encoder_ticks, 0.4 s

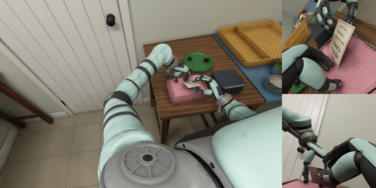R joints -16 16 -29 116 41 17 -17, 378 -88 117, 74 56 -36, 56 -22 80, 16, tips 13 25 104, 18 53 105, 3 54 105. L joints 58 17 -52 73 102 -78 -25, 458 -64 76, -2 -3 -100, 13 99 -3, 30, tips 13 -18 105, 17 -61 105, 3 -60 105. Torso joints 289. Base. Camera 50 226 614, 59 -11 -80, -30 -95 -9
1861,2233,1713,3372,2519,2240,1850,16,13,25,104,18,53,105,3,54,105,2707,2245,1458,2882,3206,1161,1763,30,13,-18,105,17,-61,105,3,-60,105,289,0,0,2048

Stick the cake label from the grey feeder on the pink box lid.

1862,2232,1714,3372,2519,2239,1850,16,13,25,105,18,53,105,3,54,105,2702,2244,1459,2878,3206,1164,1756,32,14,-16,105,18,-61,105,3,-61,105,289,0,0,2048
